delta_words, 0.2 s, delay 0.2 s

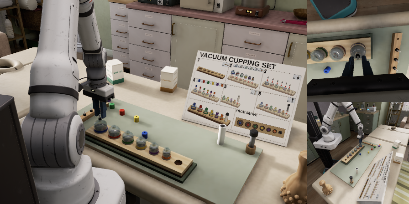R -194 581 958, 0 100 0, -83 0 55, 20. Base. Camera 698, 0 48 88, 100 -1 0

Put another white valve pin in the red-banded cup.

R left 1 up 13 away 2 tipaway 0
